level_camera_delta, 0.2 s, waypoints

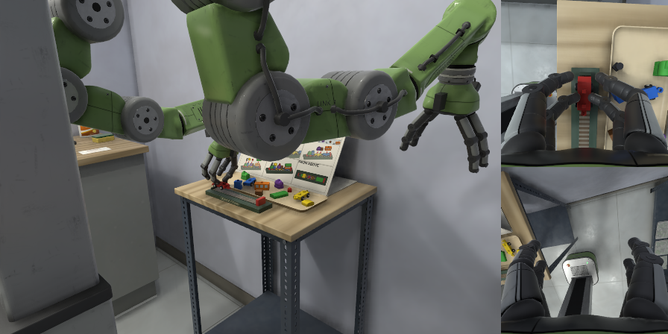R 398 184 691, 3 99 16, 56 12 -82, 126, tips 18 -74 147, 18 74 147, -18 74 147, -18 -74 147. L -117 329 1022, -26 93 26, 70 0 71, 30, tips 18 23 147, 18 -23 147, -18 -14 144, -18 14 144. Base. Camera 389, -1 28 96, 100 4 0

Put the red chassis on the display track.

R499500500 L500500500500499500500t500501500i500500500m500516493r500485493 B500500500
